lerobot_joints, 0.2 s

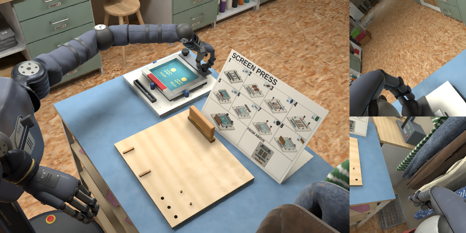R joints 121 59 -67 132 -80 105 -106, 362 -200 1199, 0 0 -100, 100 0 0, 96, tips 15 -12 123, 21 106 124, 4 106 125, -13 107 122, -28 104 102. L joints 81 67 -79 57 64 -60 38, 601 661 947, 0 0 -100, -74 -68 0, 32, tips 15 -22 125, 24 -70 126, 6 -69 125, -10 -40 67, -22 -39 60. Torso joints 662. Base. Camera 659 -585 1933, -10 68 -72, 99 15 0
{"right_j1.pos": 121.1, "right_j2.pos": 58.6, "right_j3.pos": -67.3, "right_j4.pos": 131.9, "right_j5.pos": -80.3, "right_j6.pos": 105.1, "right_j7.pos": -106.0, "right_grip.pos": 100, "right_thumb_x.pos": 14.9, "right_thumb_y.pos": -12.1, "right_thumb_z.pos": 123.1, "right_index_x.pos": 21.1, "right_index_y.pos": 105.7, "right_index_z.pos": 124.2, "right_middle_x.pos": 3.9, "right_middle_y.pos": 106.3, "right_middle_z.pos": 125.3, "right_ring_x.pos": -12.5, "right_ring_y.pos": 106.7, "right_ring_z.pos": 121.6, "right_little_x.pos": -28.1, "right_little_y.pos": 104.4, "right_little_z.pos": 102.2, "left_j1.pos": 81.1, "left_j2.pos": 67.3, "left_j3.pos": -79.4, "left_j4.pos": 56.7, "left_j5.pos": 64.2, "left_j6.pos": -59.5, "left_j7.pos": 37.6, "left_grip.pos": 33, "left_thumb_x.pos": 15.4, "left_thumb_y.pos": -22.5, "left_thumb_z.pos": 124.6, "left_index_x.pos": 23.7, "left_index_y.pos": -69.6, "left_index_z.pos": 125.7, "left_middle_x.pos": 6.3, "left_middle_y.pos": -69.2, "left_middle_z.pos": 125.2, "left_ring_x.pos": -9.8, "left_ring_y.pos": -40.3, "left_ring_z.pos": 66.6, "left_little_x.pos": -21.7, "left_little_y.pos": -38.6, "left_little_z.pos": 59.6, "t1.pos": 662.2, "forward.pos": 0.0, "left.pos": 0.0, "turn_left.pos": 0.0}

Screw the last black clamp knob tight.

{"right_j1.pos": 121.0, "right_j2.pos": 58.7, "right_j3.pos": -67.4, "right_j4.pos": 131.8, "right_j5.pos": -80.5, "right_j6.pos": 105.0, "right_j7.pos": -106.2, "right_grip.pos": 100, "right_thumb_x.pos": 14.9, "right_thumb_y.pos": -12.0, "right_thumb_z.pos": 123.1, "right_index_x.pos": 21.1, "right_index_y.pos": 105.6, "right_index_z.pos": 124.3, "right_middle_x.pos": 3.9, "right_middle_y.pos": 106.3, "right_middle_z.pos": 125.3, "right_ring_x.pos": -12.6, "right_ring_y.pos": 106.7, "right_ring_z.pos": 121.6, "right_little_x.pos": -28.2, "right_little_y.pos": 104.3, "right_little_z.pos": 102.2, "left_j1.pos": 78.4, "left_j2.pos": 67.9, "left_j3.pos": -74.6, "left_j4.pos": 51.2, "left_j5.pos": 80.4, "left_j6.pos": -54.1, "left_j7.pos": 5.8, "left_grip.pos": 15, "left_thumb_x.pos": 16.5, "left_thumb_y.pos": -39.3, "left_thumb_z.pos": 120.6, "left_index_x.pos": 22.7, "left_index_y.pos": -62.4, "left_index_z.pos": 123.8, "left_middle_x.pos": 6.3, "left_middle_y.pos": -63.5, "left_middle_z.pos": 123.2, "left_ring_x.pos": -9.8, "left_ring_y.pos": -40.3, "left_ring_z.pos": 64.5, "left_little_x.pos": -20.7, "left_little_y.pos": -38.6, "left_little_z.pos": 56.6, "t1.pos": 662.2, "forward.pos": 0.0, "left.pos": 0.0, "turn_left.pos": 0.0}
